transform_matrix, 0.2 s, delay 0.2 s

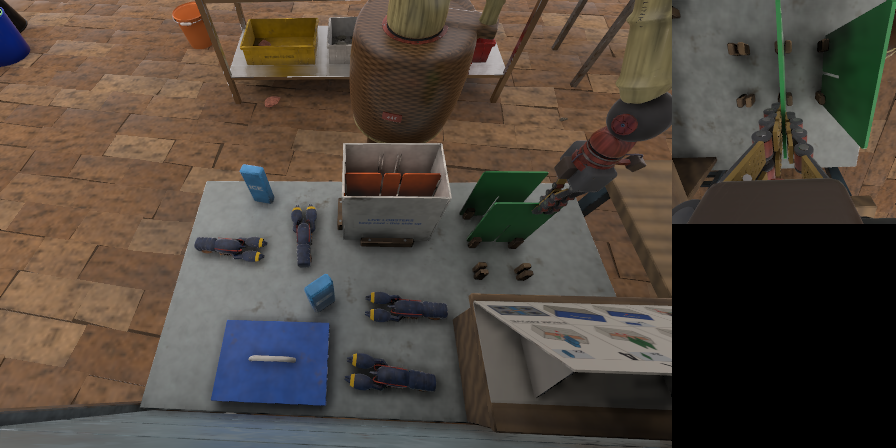R 424 434 176, 0 0 -100, -96 -29 0, 3. Base. Camera 951 101 821, -44 -18 -88, -32 95 -4
matrix: 0.291 -0.957 0.004 0.424 -0.957 -0.291 0.002 0.434 -0.001 -0.004 -1.000 0.176; gripper: 0.003
base: 0.000 0.000 0.000

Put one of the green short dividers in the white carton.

matrix: 0.320 -0.947 0.004 0.423 -0.947 -0.320 0.002 0.429 -0.001 -0.005 -1.000 0.241; gripper: 0.000
